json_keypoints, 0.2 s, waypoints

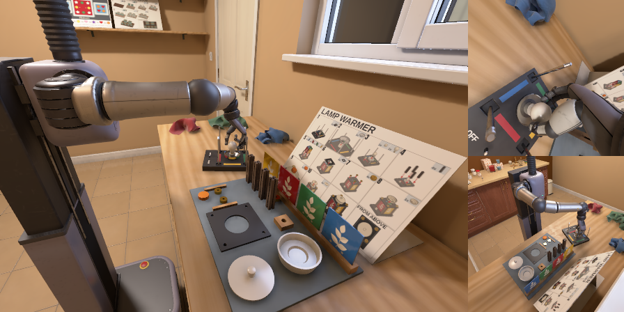R 526 41 85, -39 0 -92, 88 -29 -37, 40, tips 12 13 105, 20 66 105, 5 65 105, -8 33 54. Base. Camera 232 -715 458, 33 82 -47, 93 -36 2
{"arm": {"points": [572.3, 41.0, 195.5, 499.5, 49.3, 95.8, 552.3, 31.9, 73.8], "thumb": [12.1, 13.1, 104.7], "index": [20.1, 65.8, 105.5], "middle": [4.7, 65.2, 105.5], "ring": [-8.3, 33.5, 54.3]}, "base": [0.0, 0.0, 0.000]}

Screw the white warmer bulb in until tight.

{"arm": {"points": [562.0, 69.9, 195.4, 498.4, 32.4, 96.3, 550.5, 50.7, 73.8], "thumb": [12.4, 12.6, 104.7], "index": [20.1, 66.2, 105.5], "middle": [4.7, 65.0, 105.5], "ring": [-8.3, 33.6, 54.9]}, "base": [-0.1, 0.1, 0.000]}
